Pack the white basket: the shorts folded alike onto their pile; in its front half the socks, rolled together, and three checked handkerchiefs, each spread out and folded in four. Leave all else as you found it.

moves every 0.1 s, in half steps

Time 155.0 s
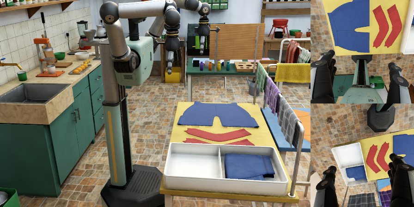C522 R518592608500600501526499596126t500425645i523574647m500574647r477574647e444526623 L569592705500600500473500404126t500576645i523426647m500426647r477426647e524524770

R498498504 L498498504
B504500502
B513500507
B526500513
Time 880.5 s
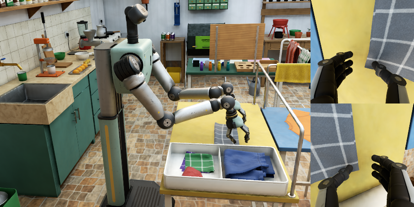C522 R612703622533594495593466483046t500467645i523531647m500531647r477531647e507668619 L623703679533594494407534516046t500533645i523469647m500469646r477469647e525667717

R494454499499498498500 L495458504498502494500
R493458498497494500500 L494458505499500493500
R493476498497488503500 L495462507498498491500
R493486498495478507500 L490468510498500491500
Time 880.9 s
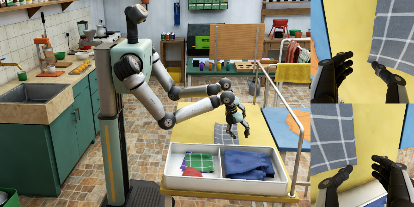C522 R611696622533594495593466489046t500467645i523531647m500531647r477531647e508668615 L622695680539592493409539516046t500532645i523469647m500469646r477469647e525668721

R490490498493472508500 L488472514498500491500
R489492496493470508500 L485474520498500491500
R488494497493472508500 L480476523498500491500
R486494496495472507500 L477478526498500491500
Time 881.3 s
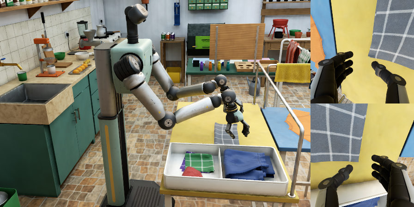C522 R609694621528596496595472511046t500467645i523531647m500531647r477531647e508667615 L619689684545589492412546516046t500532645i523469647m500469646r477469647e522671727

R485494494493470508500 L477480529498500491500
R485494497493470508500 L477482532498500491500
R485494497493472508500 L475480533500500490500
R485496497493472508500 L472480533500500490500
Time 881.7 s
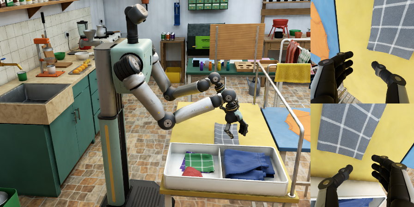C522 R606694620524597498592479533046t500467645i523531647m500531647r477531647e508668614 L615685690551585491416552515046t500532645i523469647m500469646r477469647e517674735

R483498495493470508500 L471480531498500491500
R483498495493470508500 L473480530498500491500e480506529
R485498497493472508500 L474480528498500491500e483504529
R488498497495472507500 L473478527498500491500
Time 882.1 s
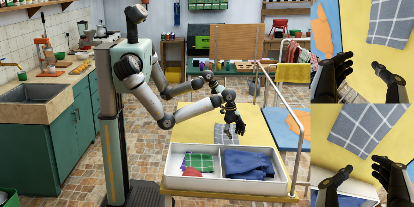C522 R602693619518598497583486554046t500467645i523531647m500531647r477531647e508668614 L609681697557581489420558514046t500532645i523469647m500469646r477469647e512675743

R488500497498470507500 L473476527498500488500
R486500498498472507500 L474476526498500488500
R486500498498472507500 L473478524498500491500
R485502497499470506500 L470478524498500491500
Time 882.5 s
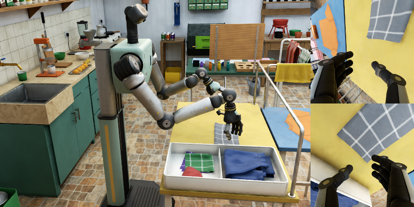C522 R600694619514599499569491572046t500467645i523531647m500531647r477531647e507668616 L603676703563576488425564513046t500532645i523469647m500469646r477469647e506677750

R486504498499472506500e501498502 L470478524498500488500
R486504498498472507500 L470476527498498488500
R486504496498472507500 L469476525498498491500
R488506497501470507500 L466476525500500490500
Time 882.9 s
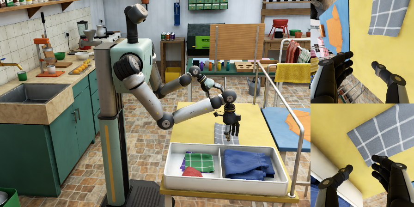C522 R597695618509600500552495585046t500467645i523531647m500531647r477531647e507668616 L597671709569571487430570512046t500532645i523469647m500469646r477469647e499677757

R488506497501472507500 L468476523498500488500
R485508497498472507500 L466476525498500488500
R485508497498470507500 L466476525497500490500
R486508498499470506500 L464476526498500491500e457506504
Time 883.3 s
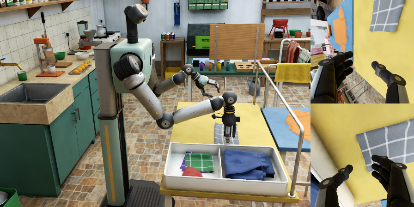C522 R594697618503600501532498595046t500467645i523531647m500531647r477531647e507668618 L590665714575565486436576511046t500532645i523469647m500469646r477469647e489678760

R487508500499474506500 L466478522500500490500e462502507
R492506499498484504500 L480486516
hold
hold
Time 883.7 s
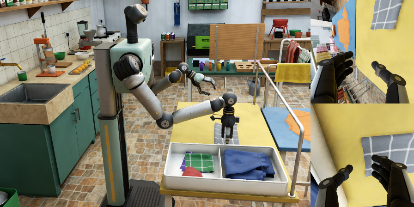C522 R592698618500600500519500598046t500467645i523531647m500531647r477531647e506668618 L586662718578561486440579511046t500532645i523469647m500469646r477469647e483678761

hold
hold
hold
L497498497
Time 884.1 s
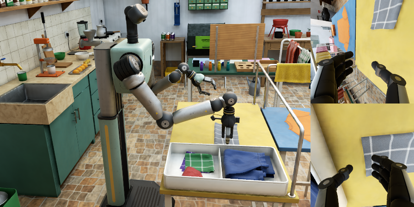C522 R593698618500600500519500598046t500467645i523531647m500531647r477531647e506668618 L586663718578561486440579511046t500532645i523469647m500469646r477469647e484678761

R497498500 L496498495
hold
hold
hold
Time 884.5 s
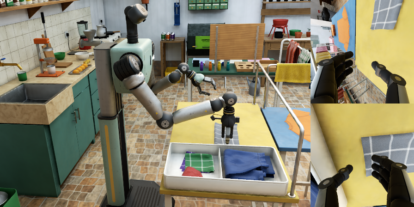C522 R593698618500600500519500598046t500467645i523531647m500531647r477531647e506669618 L586663718578561486440579511046t500532645i523469647m500469646r477469647e484678763

B500508500
B499522499
B499538498
B499550498
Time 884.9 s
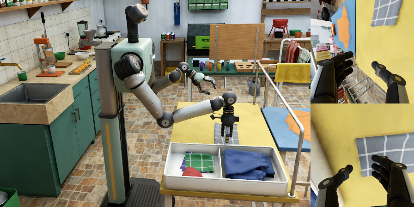C522 R593699624501600501520499598046t500467645i523531647m500531647r477531647e507669627 L587662724578561486440579512046t500532645i523469647m500469646r477469647e485678771

L500502513497500500500 B499555498
L500500503 B498556498
B498549498
B499540499
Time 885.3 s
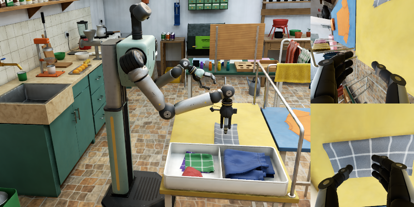C522 R597698649500600500520500598046t500467645i523531647m500531647r477531647e510669650 L591663749578561485440579511046t500532645i523469647m500469646r477469647e489678793

B500525499
B500510500
hold
hold
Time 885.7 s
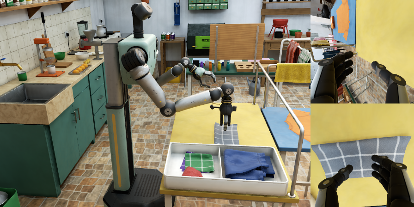C522 R598698655500600500520500598046t500467645i523531647m500531647r477531647e511669656 L592663755578561485440579511046t500532645i523469647m500469646r477469647e490678801

hold
hold
hold
hold
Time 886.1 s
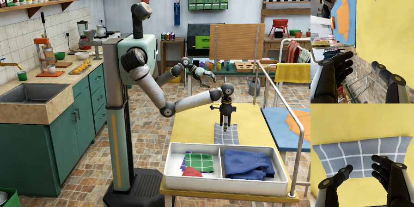C522 R597698655500600500520500598046t500467645i523531647m500531647r477531647e511669656 L592663755578561485440579511046t500532645i523469647m500469646r477469647e490678800

hold
hold
R499502498
R503506500
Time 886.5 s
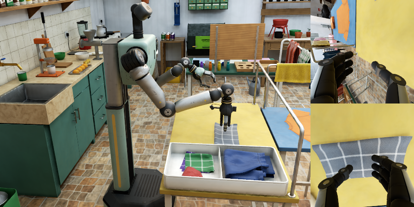C522 R598699655501600500520500598046t500467645i523531647m500531647r477531647e511669656 L592663755578561485440579511046t500532645i523469647m500469646r477469647e490678800

R503508500
R503508500500498500500
R503508500
R503508500
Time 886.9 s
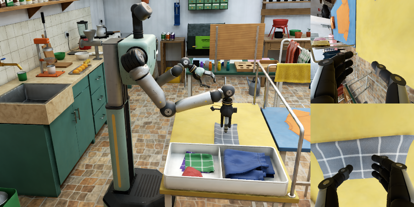C522 R599701655500600500519500598046t500467645i523531647m500531647r477531647e512668656 L592663755578561485440579511046t500532645i523469647m500469646r477469647e490678800

R502508499
R502508499
R502508499
R502508499
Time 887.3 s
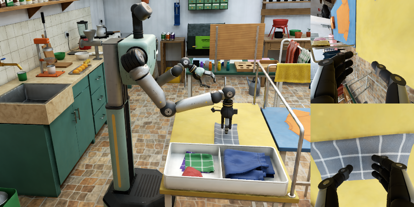C522 R599703655500600500519500598046t500467645i523531647m500531647r477531647e512668656 L592663755578561485440579511046t500532645i523469647m500469646r477469647e490678800

R500510500500498500500
R499510498
R499508498
R499508498
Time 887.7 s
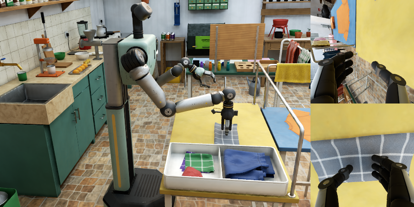C522 R600705655500600500518500598046t500467645i523531647m500531647r477531647e512668656 L592663755578561485440579511046t500532645i523469647m500469646r477469647e490678800

R498510501
R497510500
R497508500
R499508498
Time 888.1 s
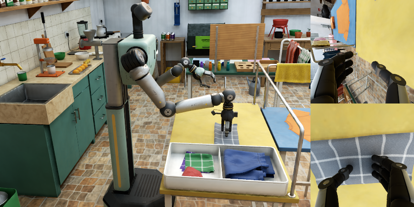C522 R600708655500600500518500598046t500467645i523531647m500531647r477531647e511668656 L592663755578561485440579511046t500532645i523469647m500469646r477469647e490678800

hold
R497502500r500499500
Ri500499500
Rm500499500
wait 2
R497502500501500502500
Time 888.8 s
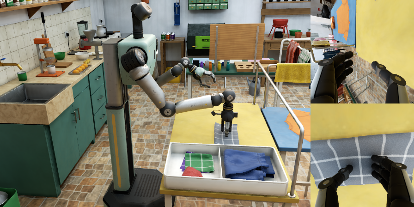C522 R600708655500600500518500598045t500467645i523531646m500530646r477530647e511669657 L592663755578561485440579511046t500532645i523469647m500469646r477469647e490678800

R497502500503500500500
hold
Rr500501500
Rt500501500m500501500
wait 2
Rt500503500i500497500m500497500r500497500
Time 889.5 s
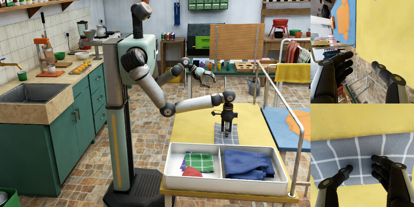C522 R600708655500600501518499598045t500468645i523530646m500530646r477530646e511669657 L592663755578561485440579511046t500532645i523469647m500469646r477469647e490678800

Rt500507500i500493500m500493500r500493500
Rt500510500i500490500m500490500r500490500
Rt500512500i500488500m500488500r500488500
Rt500512500i500488500m500488500r500488500
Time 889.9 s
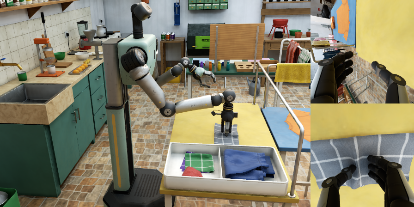C522 R600708655500600501518499598025t500477645i523520647m500520647r477520647e511669657 L592663755578561485440579511046t500532645i523469647m500469646r477469647e490678800

Rt500512500i500489500m500489500r500489500
Rt500502500i500499500m500499500r500499500
Rt500506498i500497499m500497499r500497499
Rt500509496i500495498m500495498r500496498
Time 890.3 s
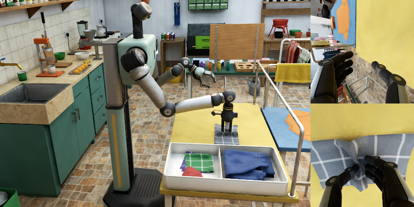C522 R600708655500600501518499598012t500484644i523514646m500514646r477514646e511669657 L592663755578561485440579511046t500532645i523469647m500469646r477469647e490678800

Rt500509497r500495499
hold
hold
Rr500498500
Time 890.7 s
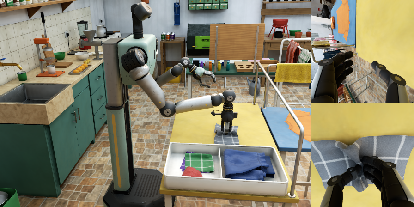C522 R600709655500600502518498598003t500490642i523509645m500510645r477510645e511669657 L592663755578561485440579511046t500532645i523469647m500469646r477469647e490678800

Ri500499500
Rt500503499m500498500
Ri500499500
Ri500499500
Rm500497500r500499500
Rt500503499i500499500
hold
R499500498i500499500m500497499r500499500
Rt500503499i500499500
hold
hold
Ri500499500
hold
Rm500497499
Rt500503499r500499500
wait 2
Rt500507497i500504501m500494498r500504501
hold
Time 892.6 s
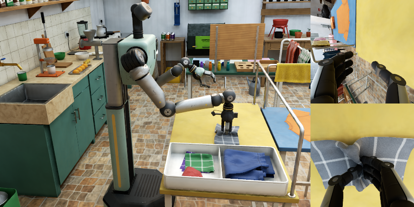C522 R600708655500600502518498598000t500492642i523507645m500510646r477508646e511668657 L592663755578561485440579511046t500532645i523469647m500469646r477469647e490678800

Rt500507497
Rt500507497i500504501r500504501
Rt500507497i500504501m500494498
Rt500507497r500504501
Rt500507497i500503500m500494498
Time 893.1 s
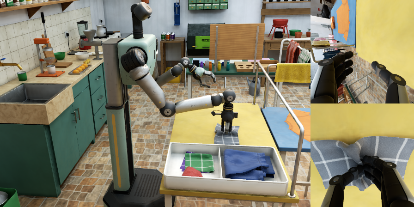C522 R600708655500600502518498598000t500495641i523513646m500511646r477512646e511668657 L592663755578561485440579511046t500532645i523469647m500469646r477469647e490678800

Rt500507497m500494498
Rt500507497m500494498
Rt500507497
Rt500507497m500494498
Rt500507497
Rm500494498
R497496500e502494499 L497492500e502494496
R497484500m500494498e502482499 L497480500e502484496
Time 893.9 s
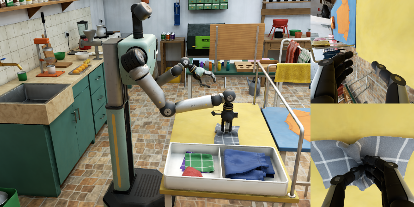C522 R600708655500600502518498598000t500498641i523514646m500512647r477514647e511668657 L592662755578561485440579511046t500532645i523469647m500469646r477469647e490678800

R497470500e502470499 L499468498e502472496
R497458500e503460500 L496460498e504462502
R497450500e503456500 L496450498e513452516
R498448501e506456501 L496448498e516450520
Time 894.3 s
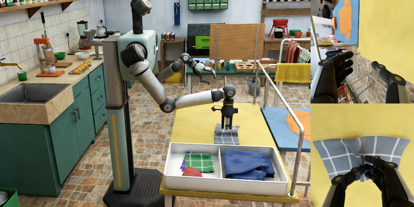C522 R600700655500600502518498598000t500500640i523514646m500512647r477514647e511660657 L592653755578561485440579511046t500532645i523469647m500469646r477469647e491669802

R497500500e502494499 L497500500e494504479
R499524498e502518499 Le493526482
hold
hold
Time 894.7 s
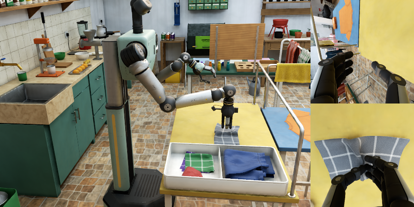C522 R600700655500600502518498598000t500500640i523514646m500512647r477514647e511661657 L592654755578561485440579511046t500532645i523469647m500469646r477469647e491670802

hold
R496498501500502500500t500495503i500497501m500500499r500497500 L496498498
R497500500t500483505i500501500m500503499r500501499
R500502500500502500500t500480505i500504500m500507500r500505500
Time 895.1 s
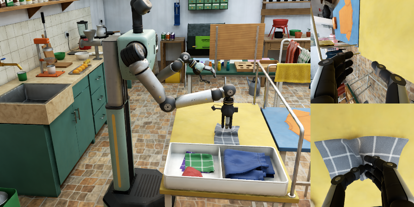C522 R600700655500600502519498598000t500496642i523513647m500512647r477513647e511661657 L591654755578561485440579511046t500532645i523469647m500469646r477469647e491669802

R500502500499504498500t500480503i500509500m500509500r500509500
R500500500t500484501i500511500m500511500r500511500
R500500500500502500500t500489501i500509500m500509500r500509500
R500502500
